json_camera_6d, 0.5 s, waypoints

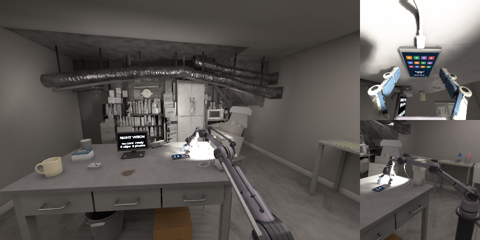R 21 279 985, -57 82 0, 21 16 -96, 92. Camera 465, 0 -99 -17
{"arm": {"position": [0.021, 0.279, 0.985], "rotation": [0.790, 0.554, 0.264, 0.214, 0.155, -0.964], "gripper": 0.092}}

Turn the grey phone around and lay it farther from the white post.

{"arm": {"position": [0.016, 0.210, 0.943], "rotation": [0.788, 0.553, 0.270, 0.218, 0.160, -0.963], "gripper": 0.092}}
